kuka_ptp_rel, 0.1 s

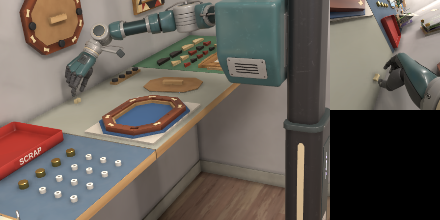R joints 82 19 -88 48 120 -53 -89, 726 2 50, 39 8 -92, -12 99 4, 21, tips 15 22 124, 15 72 125, 6 44 74, -10 40 66, -21 39 60. Torso joints 676. Base. Camera -379 1159 577, 50 -78 -38, -86 -50 -9

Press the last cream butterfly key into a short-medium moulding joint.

PTP_REL {A1 -0.16, A2 -0.15, A3 0.19, A4 -0.56, A5 0.02, A6 0.15, A7 -0.10}
GRIP(21.6)
